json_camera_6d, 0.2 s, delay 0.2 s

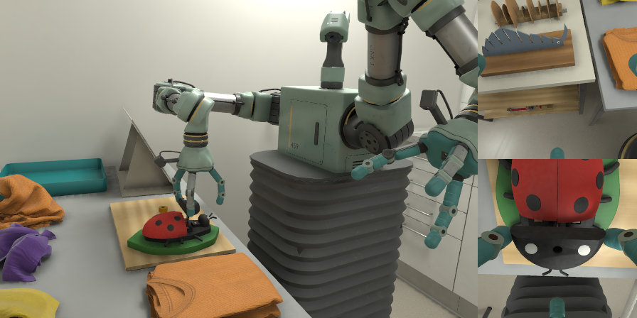R -110 111 960, -3 97 24, 8 -23 97, 102, tips 0 -56 147, 47 30 147, -56 32 146. L 237 58 534, -72 66 -20, -59 -45 67, 142, tips 0 82 147, 71 -41 147, -71 -41 147. Base. Camera 444, 3 -97 -24
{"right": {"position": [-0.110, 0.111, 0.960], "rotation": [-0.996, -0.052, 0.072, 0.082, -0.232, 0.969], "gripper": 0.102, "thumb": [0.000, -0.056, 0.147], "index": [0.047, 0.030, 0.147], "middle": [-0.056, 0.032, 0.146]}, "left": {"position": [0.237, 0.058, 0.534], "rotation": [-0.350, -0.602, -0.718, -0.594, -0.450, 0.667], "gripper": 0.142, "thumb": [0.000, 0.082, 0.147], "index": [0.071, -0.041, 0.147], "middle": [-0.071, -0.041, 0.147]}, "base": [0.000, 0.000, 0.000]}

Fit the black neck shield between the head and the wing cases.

{"right": {"position": [-0.110, 0.116, 0.959], "rotation": [-0.995, -0.060, 0.079, 0.091, -0.228, 0.969], "gripper": 0.087, "thumb": [0.000, -0.047, 0.147], "index": [0.038, 0.021, 0.147], "middle": [-0.057, 0.033, 0.147]}, "left": {"position": [0.237, 0.058, 0.535], "rotation": [-0.350, -0.603, -0.717, -0.594, -0.448, 0.668], "gripper": 0.142, "thumb": [0.000, 0.082, 0.147], "index": [0.071, -0.041, 0.147], "middle": [-0.071, -0.041, 0.147]}, "base": [0.000, 0.000, 0.000]}
